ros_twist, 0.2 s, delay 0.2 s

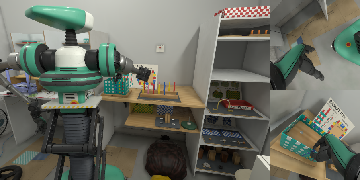R 525 -187 946, 3 -3 -100, 96 -28 4, 6, tips 16 32 125, 16 61 126, 6 43 67, -10 41 60, -22 40 54. L 146 365 639, -50 1 -87, -87 0 50, 96, tips 15 12 123, 21 -106 124, 4 -106 125, -13 -107 122, -28 -104 102. Base. Camera -808 -331 1281, 95 -3 -30, -3 -100 0

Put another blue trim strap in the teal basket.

right_twist: {linear: {x: -0.001, y: -0.007, z: 0.058}, angular: {x: 0.00, y: 0.00, z: 0.00}}
right_gripper: {position: 0.006}
right_thumb: {thumb_x: 0.000, thumb_y: 0.000, thumb_z: 0.000}
right_index: {index_x: 0.000, index_y: 0.000, index_z: 0.000}
right_middle: {middle_x: 0.000, middle_y: -0.001, middle_z: 0.008}
right_ring: {ring_x: 0.000, ring_y: -0.004, ring_z: 0.011}
right_little: {little_x: -0.003, little_y: 0.000, little_z: 0.005}
left_twist: {linear: {x: 0.000, y: 0.000, z: 0.000}, angular: {x: 0.00, y: 0.00, z: 0.00}}
left_gripper: {position: 0.096}
left_thumb: {thumb_x: 0.000, thumb_y: 0.000, thumb_z: 0.000}
left_index: {index_x: 0.000, index_y: 0.000, index_z: 0.000}
left_middle: {middle_x: 0.000, middle_y: 0.000, middle_z: 0.000}
left_ring: {ring_x: 0.000, ring_y: 0.000, ring_z: 0.000}
left_little: {little_x: 0.000, little_y: 0.000, little_z: 0.000}
cmd_vel: {linear: {x: 0.000, y: 0.000}, angular: {z: 0.00}}
